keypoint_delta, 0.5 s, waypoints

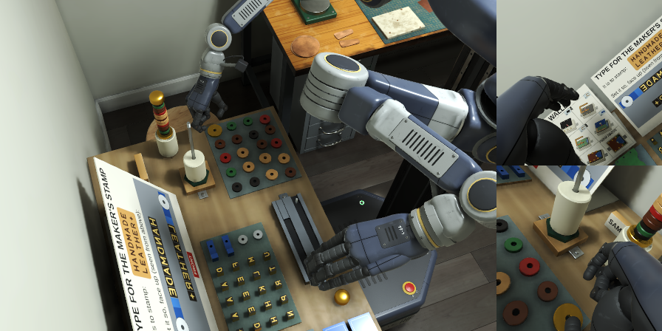R -96 1146 856, 22 96 -19, -66 0 -75, 30, tips 16 16 107, 16 78 107, 6 44 74, -10 40 66, -22 39 60. L 153 761 303, -25 97 -5, 95 26 18, 96, tips 15 12 123, 21 -106 124, 4 -106 125, -13 -107 122, -28 -104 102. Base. Camera 2022, 0 85 53, 100 0 0

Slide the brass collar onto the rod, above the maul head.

R503518509502500512502500500t500500500i499500500m500500500r500501500l500501500 L499500500502499500502501500 B500500500
